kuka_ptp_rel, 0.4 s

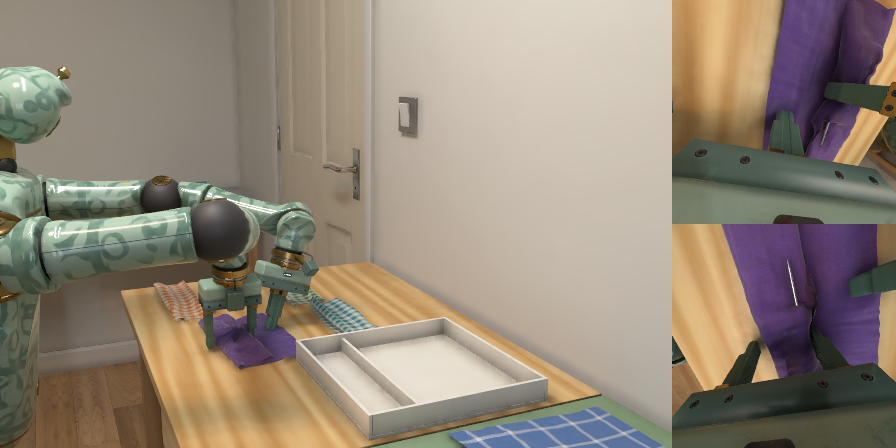R joints 115 22 -107 101 -107 81 -35, 510 -40 18, 0 12 -99, 100 0 0, 70. L joints 108 -5 -111 36 -91 108 -86, 608 10 16, -31 -10 -95, -95 -1 31, 0. Torso joints 168. Base. Camera 189 -1307 521, 39 90 -21, 92 -40 -1

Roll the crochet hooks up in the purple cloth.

R: PTP_REL {A1 0.13, A2 0.60, A3 0.01, A4 2.34, A5 -0.69, A6 -0.14, A7 1.91}
L: PTP_REL {A1 0.02, A2 0.02, A3 0.01, A4 0.06, A5 0.00, A6 -0.01, A7 0.04}
L: GRIP(3.0)
